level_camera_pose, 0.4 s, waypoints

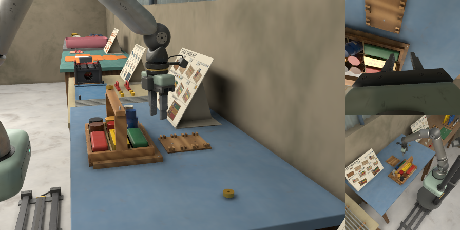R -43 297 1030, 0 100 0, 57 0 -82, 44. Base. Camera 441, 0 28 96, 100 0 0
R489574507500600500557500418044 B500500500

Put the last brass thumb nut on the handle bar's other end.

R511586479500600500577500436044
